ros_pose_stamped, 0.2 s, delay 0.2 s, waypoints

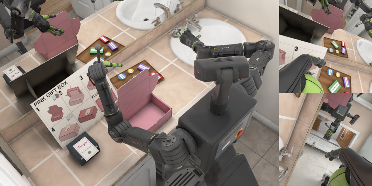R 526 -440 235, 50 -84 -21, 86 50 9, 96, tips 15 -12 123, 24 105 124, 6 106 125, -10 40 66, -21 39 60. L 585 78 325, 3 -83 -56, -89 -28 36, 96, tips 15 12 123, 24 -105 124, 6 -106 125, -10 -40 66, -21 -39 60. Base. Camera -300 632 1356, 49 -40 -77, -68 -73 -6
right_pose: {position: {x: 0.5255, y: -0.4398, z: 0.2345}, orientation: {x: 0.413, y: 0.659, z: -0.285, w: 0.560}}
right_gripper: {position: 0.0960}
right_thumb: {thumb_x: 0.0151, thumb_y: -0.0123, thumb_z: 0.1230}
right_index: {index_x: 0.0239, index_y: 0.1054, index_z: 0.1243}
right_middle: {middle_x: 0.0059, middle_y: 0.1063, middle_z: 0.1253}
right_ring: {ring_x: -0.0097, ring_y: 0.0405, ring_z: 0.0661}
right_little: {little_x: -0.0209, little_y: 0.0389, little_z: 0.0596}
left_pose: {position: {x: 0.5854, y: 0.0777, z: 0.3248}, orientation: {x: 0.756, y: -0.457, z: 0.257, w: 0.392}}
left_gripper: {position: 0.0960}
left_thumb: {thumb_x: 0.0151, thumb_y: 0.0123, thumb_z: 0.1230}
left_index: {index_x: 0.0239, index_y: -0.1054, index_z: 0.1244}
left_middle: {middle_x: 0.0059, middle_y: -0.1061, middle_z: 0.1253}
left_ring: {ring_x: -0.0099, ring_y: -0.0403, ring_z: 0.0663}
left_little: {little_x: -0.0212, little_y: -0.0390, little_z: 0.0596}
base: {forward: 0.0000, left: 0.0000, turn_left: 0.000}

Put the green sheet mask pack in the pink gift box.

right_pose: {position: {x: 0.5596, y: -0.4093, z: 0.1288}, orientation: {x: 0.495, y: 0.763, z: -0.252, w: 0.330}}
right_thumb: {thumb_x: 0.0149, thumb_y: -0.0120, thumb_z: 0.1231}
right_index: {index_x: 0.0226, index_y: 0.1056, index_z: 0.1242}
right_middle: {middle_x: 0.0054, middle_y: 0.1063, middle_z: 0.1253}
right_ring: {ring_x: -0.0097, ring_y: 0.0406, ring_z: 0.0661}
right_little: {little_x: -0.0216, little_y: 0.0392, little_z: 0.0599}
left_pose: {position: {x: 0.5860, y: 0.0776, z: 0.3245}, orientation: {x: 0.756, y: -0.457, z: 0.257, w: 0.392}}
left_thumb: {thumb_x: 0.0150, thumb_y: 0.0120, thumb_z: 0.1231}
left_index: {index_x: 0.0226, index_y: -0.1056, index_z: 0.1243}
left_middle: {middle_x: 0.0055, middle_y: -0.1062, middle_z: 0.1253}
left_ring: {ring_x: -0.0099, ring_y: -0.0406, ring_z: 0.0662}
left_little: {little_x: -0.0206, little_y: -0.0392, little_z: 0.0599}
base: {forward: 0.0000, left: 0.0001, turn_left: 0.000}
